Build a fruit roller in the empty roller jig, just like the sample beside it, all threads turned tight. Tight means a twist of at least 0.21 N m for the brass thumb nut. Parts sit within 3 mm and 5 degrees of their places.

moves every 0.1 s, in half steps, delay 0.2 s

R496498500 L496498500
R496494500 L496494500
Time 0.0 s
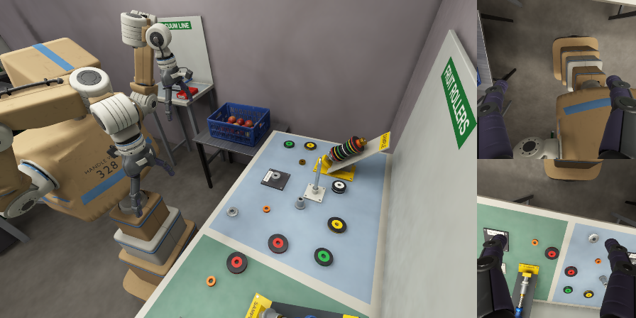C540 R432605347500600500535500594126t500426646i500574647e376536332 L437588434500600500465500406126t500575646i500426647e409527482

R496480500e512494499 L496480500e500484496
R496464500e519482496 L498464500e502466498
R498452500e516470498 L498452500e500456496
R498446502e511464509 L498446502e493454489
R496448502e505462511 L496448500e493454489
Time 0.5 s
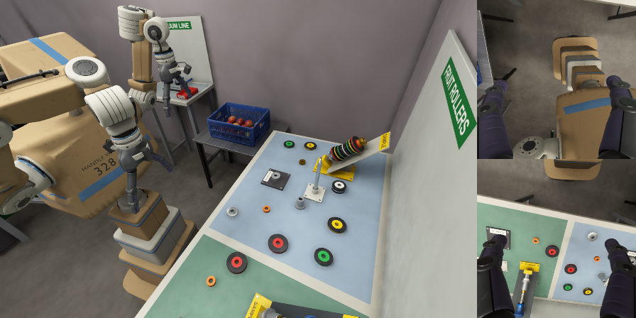C540 R432599347500600500535500594126t500426646i500574647e378534332 L437582434500600500465500406126t500575646i500426647e408523481

R496454500e503460508 L496452500e497456494
R498458500e504460504 L498456500e502458496
R498456500e504460502 L498456500e504458496
R498456500e502460502 L498456500e502458496
R496460500e502460498 L496460500e506460501
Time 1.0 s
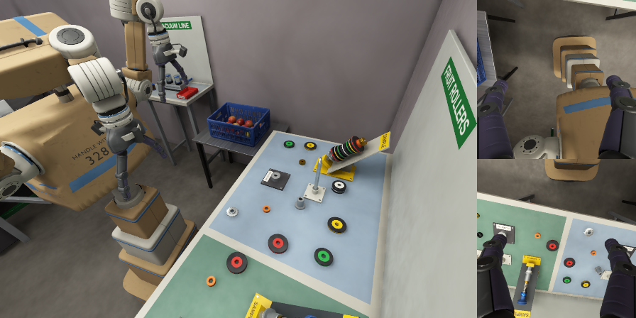C540 R432587347500600500535500594126t500426646i500574647e379523333 L437569434500600500465500406126t500575646i500426647e406511480

R496474500e505470491 L496474500e515470508
hold
hold
hold
hold
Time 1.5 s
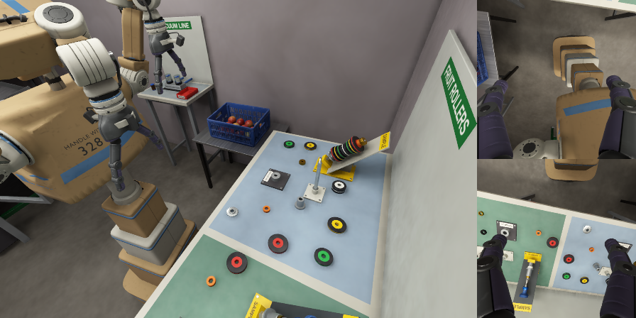C540 R432580347500600500535500594126t500426646i500574647e379514332 L437563434500600500465500406126t500575646i500426647e408502482

hold
B501501500
B504505501
B510512502
B516520504
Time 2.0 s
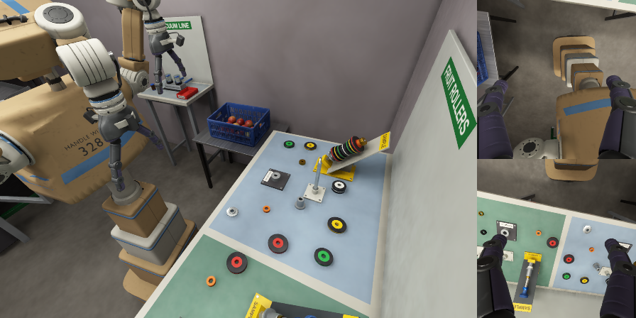C540 R432580347500600500535500594126t500426646i500574647e379514332 L437563434500600500465500406126t500575646i500426647e408502482

B522529505
R503498508 B528535507
B533541508
B536546508
B539549509
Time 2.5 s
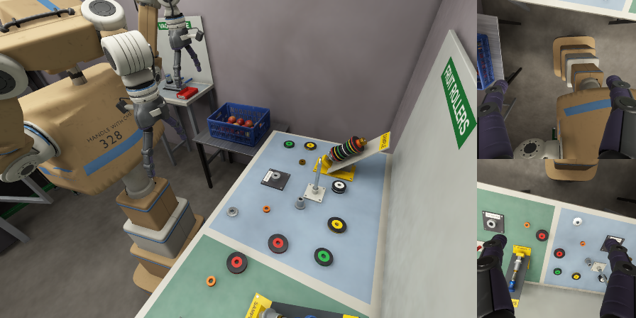C540 R449580358500600500533500594126t500426646i500574647e394515341 L452563445500600500467500406126t500575646i500426647e421502490

B541552510
B542554510
R498498504 B541553509
B541552510
B540549509
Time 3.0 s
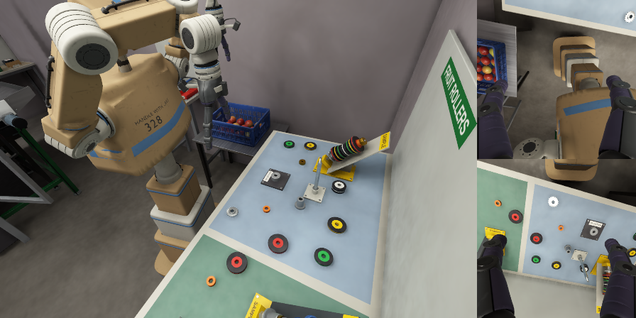C540 R481580380500600500530500595126t500426646i500574647e426514360 L481563467500600500470500405126t500575646i500426647e447502511

B538547509
B533543508
B529537507
B524530505
B518522504
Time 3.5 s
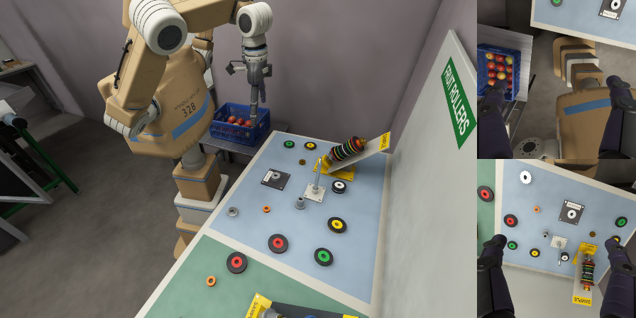C540 R510580401499600500527500596126t500426646i500574647e455514380 L507563489500600500473500404126t500575646i500426647e472502532

B511515503
B505507501
hold
hold
hold
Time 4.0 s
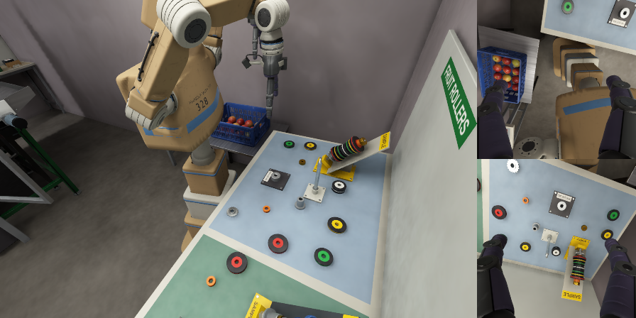C540 R519580409500600500526500597126t500426646i500574647e467514388 L515563496500600500474500403126t500575646i500426647e481502540

hold
hold
hold
hold
R505520489500496498500t500503500i500497500e506506487
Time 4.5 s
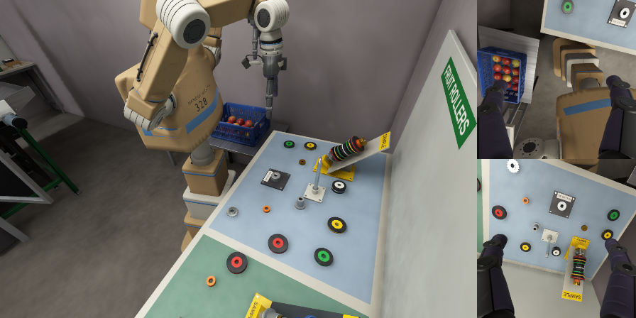C540 R519580409500600500526500597126t500426646i500574647e468514389 L515563496500600500474500403126t500575646i500426647e482502540

R517546476498488496500t500512500i500488500e507510471
R529574461499476492500e513520453
R538592454499466488500t500510499i500489499e523538438
R542600451500456484500t500507500i500490500
R542600449502452482500t500506500i500489500
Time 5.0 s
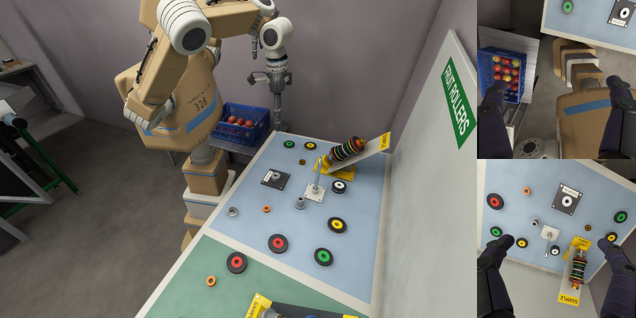C540 R524593403503600499513500599109t500437646i500562647e469517383 L515563496500600500474500403126t500575646i500426647e482502540

R544602451504450480500t500505500i500488500
R546604451504448480500t500506500i500489500e523574436
R549602455504452482500t500507500i500489500e527586445
R551598458504458484500t500508500i500488500e527592455
R546576471503470488500t500508500i500488500e525574479
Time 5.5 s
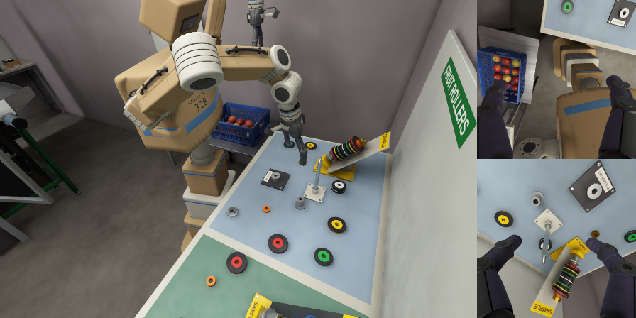C540 R537621389517598507468499595083t500446646i500546647e475532365 L515563496500600500474500403126t500575646i500426647e482502541

R538554486503482492500t500508500i500488500
R528530499501492494500t500508500i500489500
R519512506t500508500i500495500
R509502507t500511500i500496500
Rt500512500
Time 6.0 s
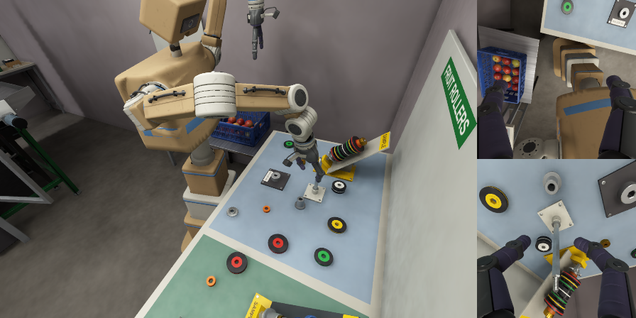C540 R548637385522597513450500587054t500459646i500530647e481549361 L515563495500600500474500403126t500575646i500426647e482502541

Rt500503499i500493498
Rt500510497i500480494
Rt500504499i500495499
Rt500512498i500489497
R496496502t500499502i500511503
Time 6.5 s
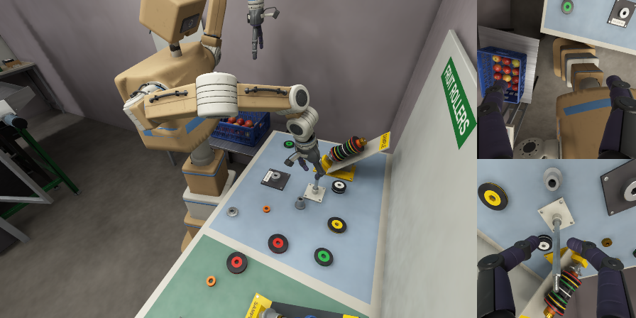C540 R549638385523597513450500587028t500473645i500517644e482549362 L515563495500600500474500403126t500575646i500426647e482502541

R496494502
hold
R496496500
Rt500499500
hold
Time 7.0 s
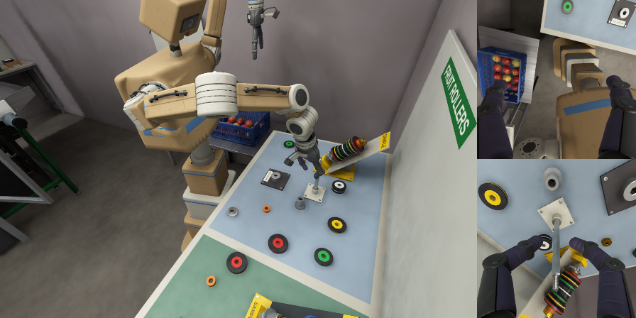C540 R549637385523597513450500587035t500473646i500526646e482549362 L515563496500600500474500403126t500575646i500426647e482502541

R503500506t500506500i500495500
R513502512500498500500t500505500
R522506517t500506500
R528508521t500506500i500495500
R526506521i500495500
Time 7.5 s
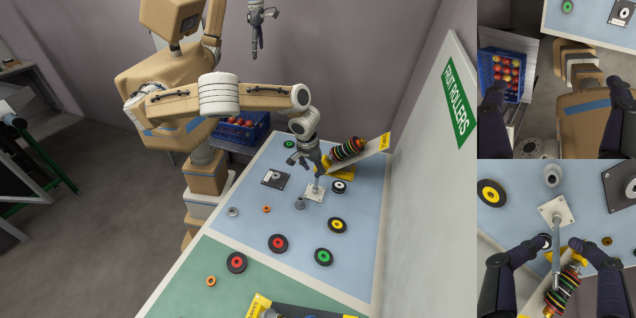C540 R551638386522597513449500586028t500478646i500522646e483550363 L515563495500600500474500403126t500575646i500426647e482502541

R520504516t500506500i500495500
R515502512t500506500i500495500
R507500507t500506500i500495500
R502500502t500506500i500495500e505516507
Rt500506500i500495500
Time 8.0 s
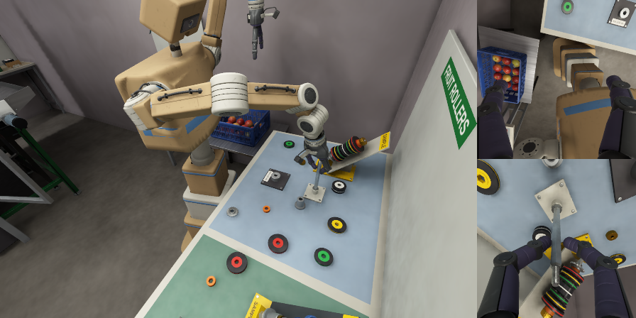C540 R557640390522597513449500586013t500486646i500516647e488554372 L515563496500600500474500403126t500575646i500426647e482502541

Rt500505497i500492497
Rt500515492i500477488
Rt500524485i500464477
R496492502t500527484i500462475
R496484502i500462475
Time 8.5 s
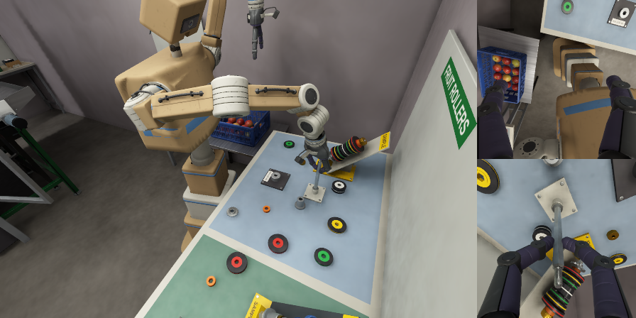C540 R558640391522597513449500586007t500490646i500513646e488555372 L515563496500600500474500403126t500575646i500426647e482502540

R496476500
R496472500
R492466503
R487460509
R465460520
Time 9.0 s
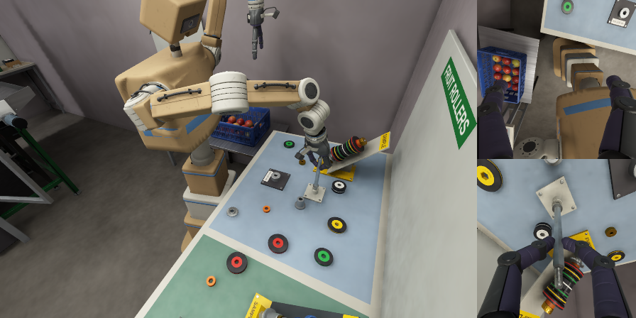C540 R558636391522597513449500586005t500491645i500513646e488553372 L515563496500600500474500403126t500575646i500426647e482502540

R437466537
R416474549
R409482554
R409492556
R407498558e487486486
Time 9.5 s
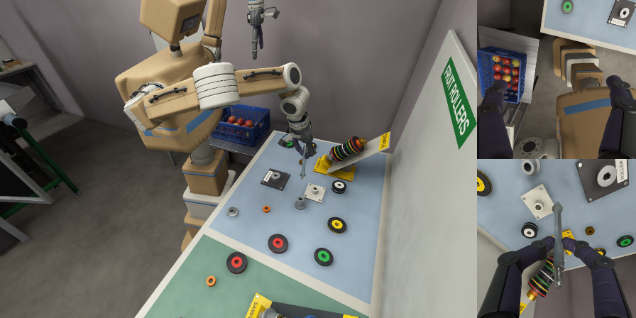C540 R544628399523596513450501586005t500491645i500513646e482545365 L515563496500600500474500403126t500575646i500426647e482502541

R418506551e494490497
R433514541
R455520527
R476520513
R491514505
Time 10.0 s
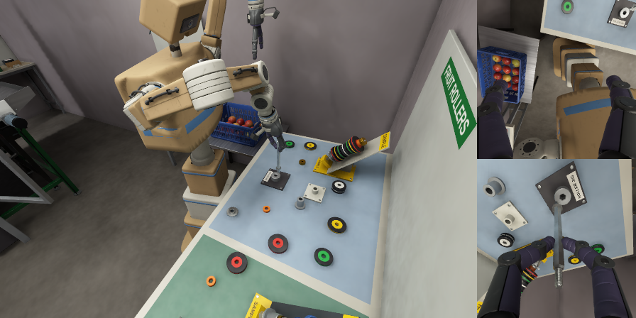C540 R523630413523596513449501586005t500491645i500513646e479542362 L515563496500600500474500403126t500575646i500426647e482502540

R496506502
hold
hold
hold
R500500500502500502500
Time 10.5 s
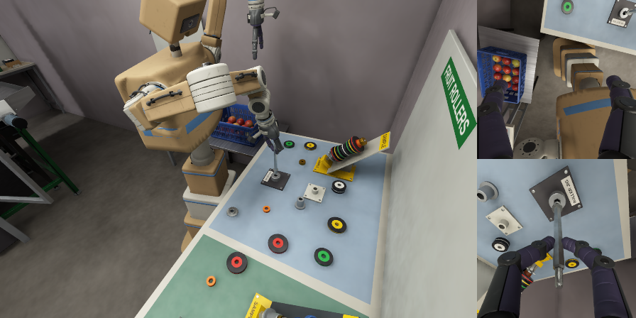C540 R522633414522597513449500586005t500491645i500513646e480545362 L515563496500600500474500403126t500575646i500426647e482502540

R502506498502500504500
R500510498
R498512500
R498512502
R498514502
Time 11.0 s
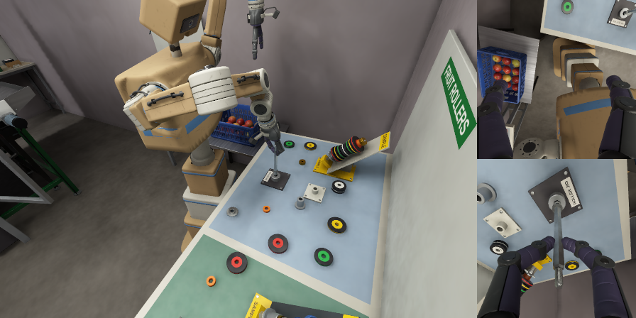C540 R522635413520597514449498586005t500491645i500513646e481546362 L515563496500600500474500403126t500575646i500426647e482502540

R498516500
R498518500
R496510500
hold
R498496500
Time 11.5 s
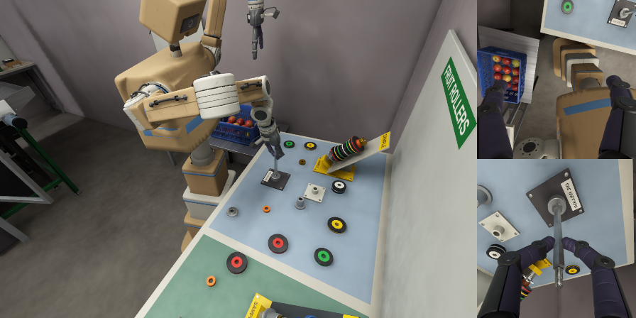C540 R522640414520597514449498586005t500491645i500513646e482549362 L515563496500600500474500403126t500575646i500426647e482502540

hold
Rt500520489i500470483
Rt500507497i500489496
R496494500t500499500i500501500
R490492497t500497500i500503500
R483490492t500495500i500504500
R472486485t500481500i500517500
R461486473t500470500i500528500
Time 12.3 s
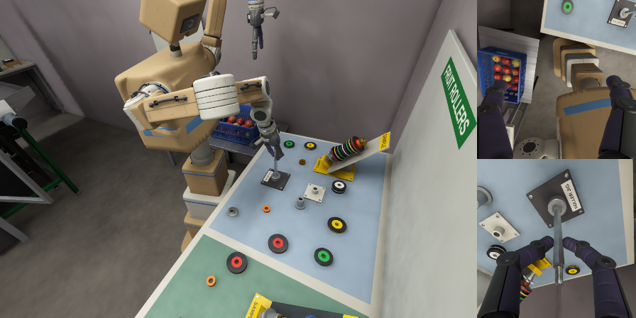C540 R522640413521597514449498586010t500488646i500515646e482549361 L515563496500600500474500403126t500575646i500426647e482502540

R456496445498498504500t500474500i500524500e467492456
R455510418495496507500e460502447
R445530405493494511500e457514441
R432542408490492513500
R419546420488492515500
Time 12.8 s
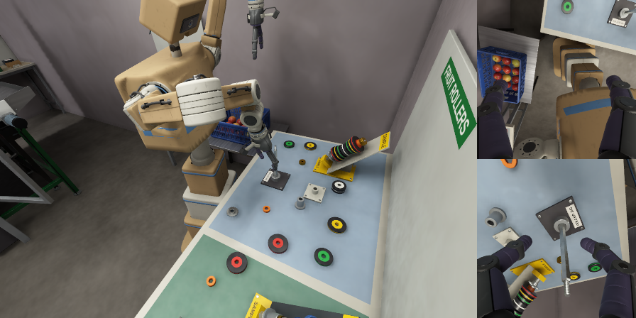C540 R512639401518598512448499586067t500458646i500541647e474548351 L515563496500600500474500403126t500575646i500426647e482502540

R409546431486492515500
R402546440488492513500
R403542451491494511500e462540463
R418540464493496509500e471538472
R440534477495496507500e482532484
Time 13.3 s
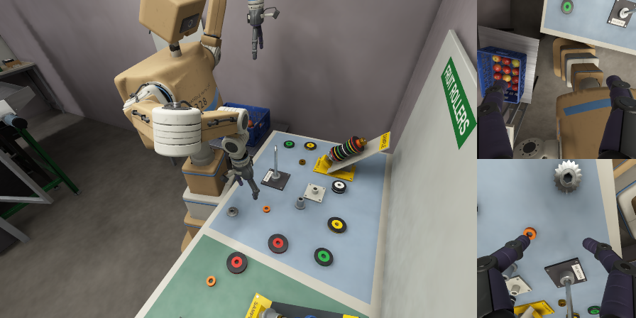C540 R490652380506600504442500582070t500457646i500543646e462555338 L515563495500600500474500403126t500575646i500426647e482502541

R467526490
R484520498498500502500
R494510501
hold
hold
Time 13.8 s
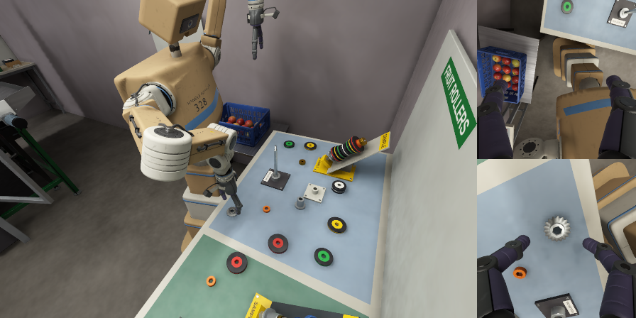C540 R475661374500600501440499580070t500457646i500543646e457563333 L515563495500600500474500403126t500575646i500426647e482502540

hold
hold
R500496504
hold
hold
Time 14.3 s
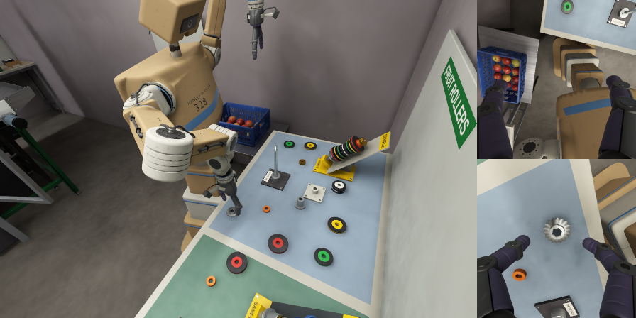C540 R475662374500600500440500580070t500457646i500543646e457563333 L515563495500600500474500403126t500575646i500426647e482502540

hold
hold
hold
hold
hold
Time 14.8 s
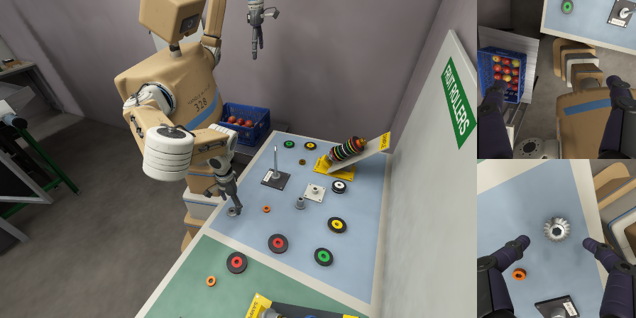C540 R475662374500600500440500580070t500457646i500543646e457563333 L515563495500600500474500403126t500575646i500426647e482502540

hold
hold
hold
hold
R500516502t500505500i500495500e504520500
R498534502e504542498
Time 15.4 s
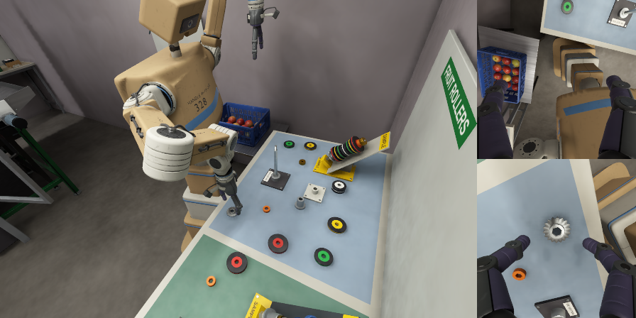C540 R475662374500600500440500580070t500457646i500543646e457563333 L515563495500600500474500403126t500575646i500426647e482502540

R498540502t500505500i500495500
R498536502t500505500i500495500
R500526502i500494500
R498516502t500513498i500481497
R498506502t500505500i500493500
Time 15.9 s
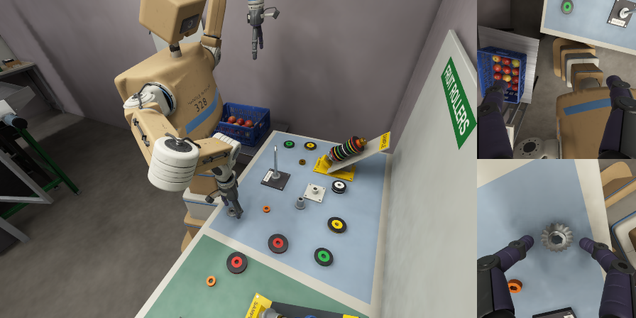C540 R475670374500600501440499580059t500462646i500538647e458571333 L515563495500600500474500403126t500575646i500426647e482502540

Rt500509498i500487498
Rt500506499i500493499
Rt500499501i500504501
R498504502t500500501i500502501
R498502502t500503500i500497500
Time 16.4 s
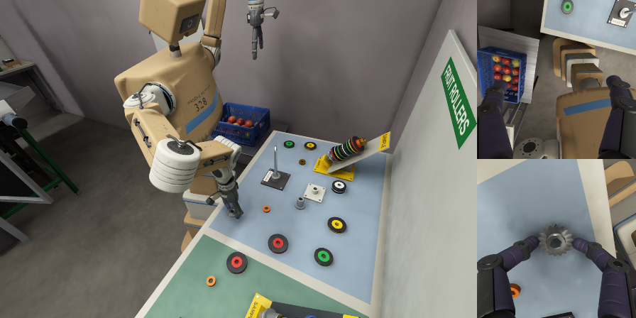C540 R476671374500600500440500580043t500469645i500528645e458572333 L515563496500600500474500403126t500575646i500426647e482502540

R498500502t500507499i500490499
Rt500509498i500487497
R498498502 L498498502
R498492502t500511498i500485497
R498484504
R498466504
R500446504
R511418513
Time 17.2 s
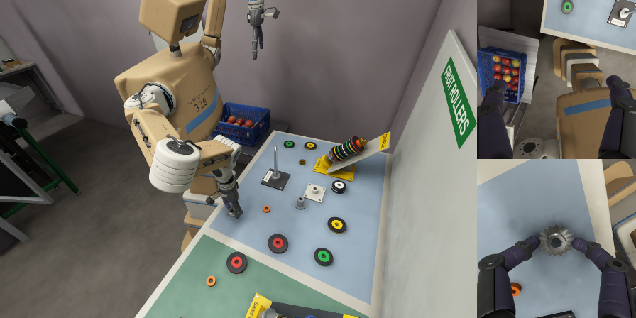C540 R476670374500600500440500580041t500471645i500528646e458571333 L515563495500600500474500403126t500575646i500426647e482502540

R522398523500498500500
R534388534e521418529
R545392544498498502500e531414542
R555398551498496502500e534410556
R562402557e531416562
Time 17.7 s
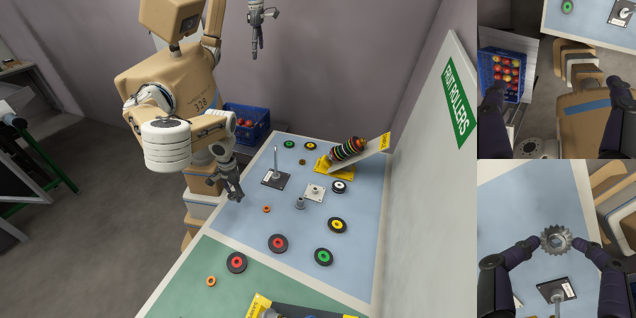C540 R480648379501600501439500580041t500471646i500528646e459556335 L515563495500600500474500403126t500575646i500426647e482502540

R565412562500498500500e533436564
R571420567502496500500e533440576
R577436569e534446587
R582446574500498498500
R584464576500498498500
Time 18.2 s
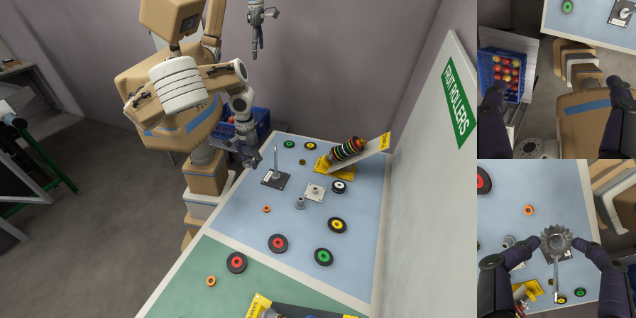C540 R498624393500600500437500578041t500471646i500528646e468535353 L515563495500600500474500403126t500575646i500426647e482502540

R580484574
R564504558500498498500
R540518537
R518522516
R505518505
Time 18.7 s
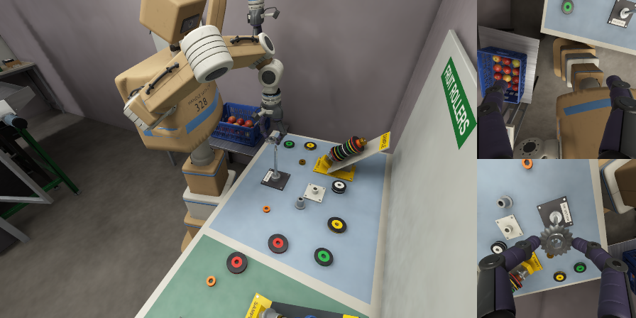C540 R520617412499600500436500577041t500471646i500528646e480532377 L515563496500600500474500403126t500575646i500426647e482502540

R498510500
hold
hold
hold
hold
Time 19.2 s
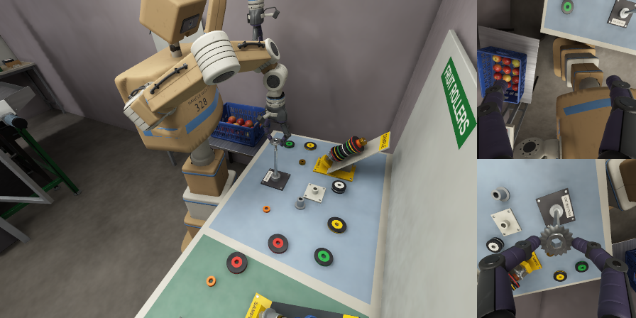C540 R522621414500600500435500576041t500471646i500528646e483535380 L515563496500600500474500403126t500575646i500426647e482502540

hold
R496498496
hold
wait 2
R498512502500500502500
R498526502500500504500
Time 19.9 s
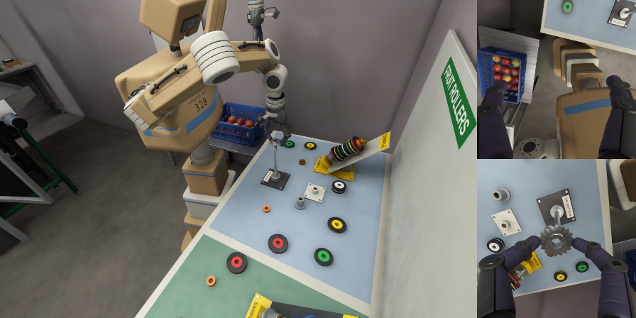C540 R522621414500600500436500576041t500471646i500528646e482535379 L515563496500600500474500403126t500575646i500426647e482502540

R498530502
R498530500
R496526500
R496522500
R496522500502500498500
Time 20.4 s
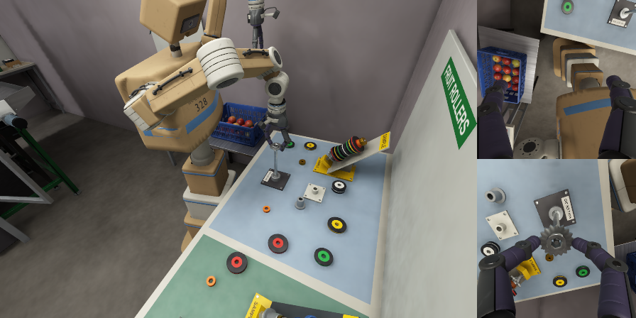C540 R523628414498600500436499576041t500471646i500528646e485539380 L515563496500600500474500403126t500575646i500426647e482502540

R496522500504500496500
R496518498507500493500
R496516498509500489500e494508467
R496512498512500485500
R494512497514500484500
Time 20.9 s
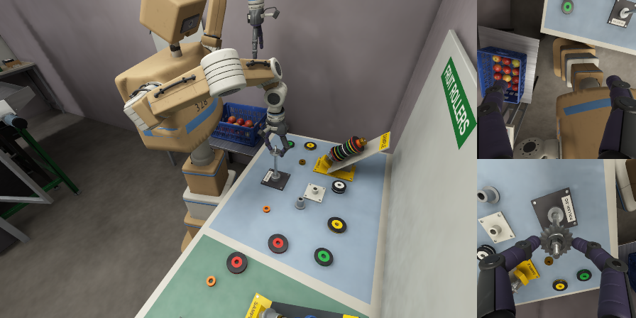C540 R522635414501600503435499576041t500471646i500528646e486543376 L515563496500600500474500403126t500575646i500426647e482502540

R494512497514502484500
R494512497514502484500
R496512498516500484500
R496512498516500484500
R494512497514500484500
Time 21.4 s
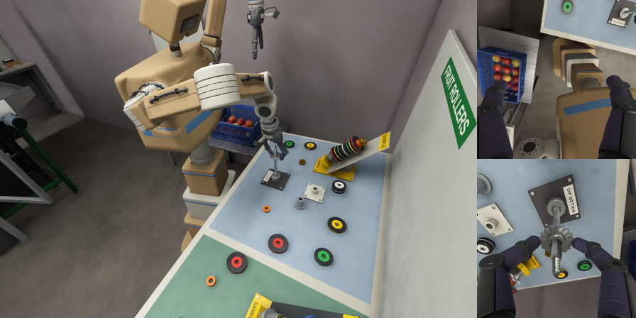C540 R522639414516598514436499577041t500471646i500528646e482546364 L515563496500600500474500403126t500575646i500426647e482502540

R494514499514500482500
R496516500514500484500
R496518498514500484500
R496528500512500487500
R496540500507500493500
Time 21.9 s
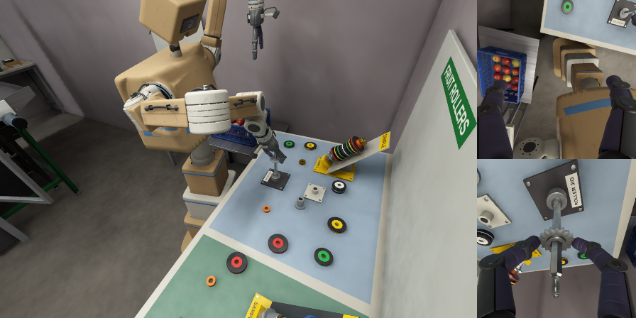C540 R522643414531591527436499577041t500471646i500528646e477554352 L515563496500600500474500403126t500575646i500426647e482502540

R498554500502500496500
R498564502e510550503
R498560502e507542507
R498550502e506538503
R498528502e502526500
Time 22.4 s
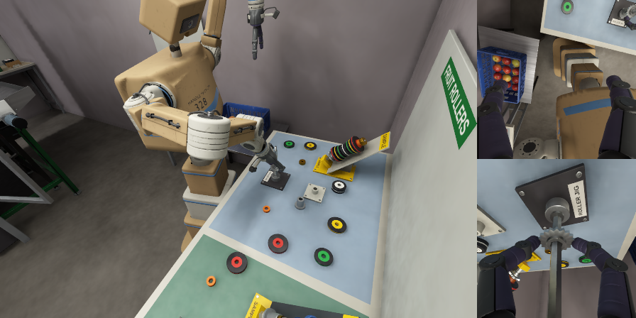C540 R522656414537587532436499577041t500471646i500528646e476566348 L515563495500600500474500403126t500575646i500426647e482502540

Re502508502
R498498500
hold
hold
hold
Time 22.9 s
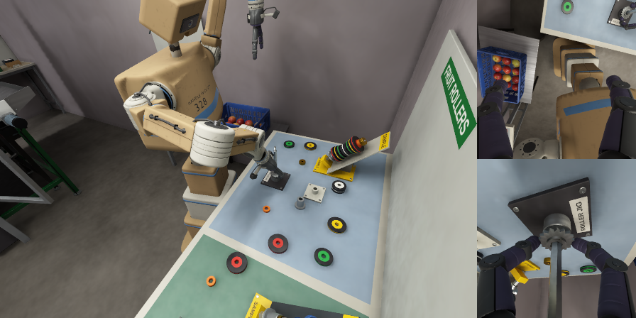C540 R522663414537587532436499577041t500471646i500528646e477571349 L515563495500600500474500403126t500575646i500426647e482502540

R498498502
R500498504
hold
hold
hold
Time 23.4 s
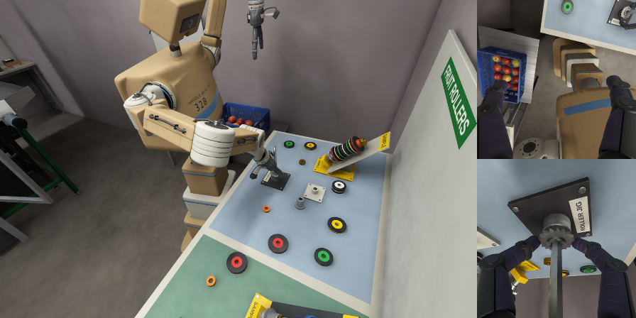C540 R522663414537587532436499577041t500471646i500528646e477571349 L515563495500600500474500403126t500575646i500426647e482502540

hold
R498496500t500507498i500489497
Rt500502500i500497500
R498494500t500499500i500501500
R498494502t500497500i500503500
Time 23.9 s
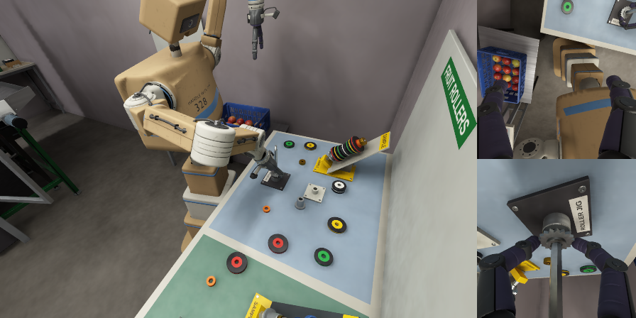C540 R522663414537587532436499577041t500471646i500528646e477571349 L515563495500600500474500403126t500575646i500426647e482502540

R498488502t500495500i500505500
R496482500t500494500i500506500
R485470488t500496500
R471462474
R461458451500506498500
